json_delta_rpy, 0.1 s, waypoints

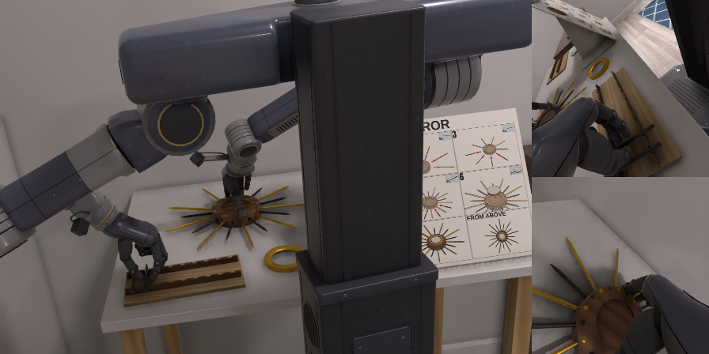R 543 82 832, 0 1 -100, 100 3 0, 96, tips 16 -19 120, 21 110 122, 4 109 125, -13 104 121, -28 99 105. L 306 311 830, 0 0 -100, 7 100 0, 10, tips 15 -34 124, 23 -59 125, 7 -59 125, -10 -40 66, -21 -39 59. Base. Camera -773 248 1479, 90 -17 -40, -22 -97 -9

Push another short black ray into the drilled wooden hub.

{"right": {"position": {"x": -0.1, "y": -0.4, "z": -2.0}, "rotation": {"roll": -0.1, "pitch": 0.2, "yaw": 0.8}, "thumb": {"thumb_x": -0.9, "thumb_y": 17.2, "thumb_z": 4.0}, "index": {"index_x": -0.3, "index_y": -14.5, "index_z": 5.1}, "middle": {"middle_x": 0.4, "middle_y": -6.3, "middle_z": 1.1}, "ring": {"ring_x": 0.0, "ring_y": -3.3, "ring_z": 0.9}, "little": {"little_x": 0.0, "little_y": 0.1, "little_z": 0.0}}, "left": {"position": {"x": 0.2, "y": 0.2, "z": 0.2}, "rotation": {"roll": 0.1, "pitch": -0.1, "yaw": 0.7}, "grip": 0.02, "thumb": {"thumb_x": 0.0, "thumb_y": -3.5, "thumb_z": 0.0}, "index": {"index_x": 0.0, "index_y": 3.5, "index_z": 0.0}, "middle": {"middle_x": 0.0, "middle_y": 3.5, "middle_z": 0.0}, "ring": {"ring_x": -0.1, "ring_y": -0.3, "ring_z": -0.5}, "little": {"little_x": 0.2, "little_y": 0.0, "little_z": 0.1}}, "base": {"forward": 0.1, "left": 0.8, "turn_left": -0.1}}
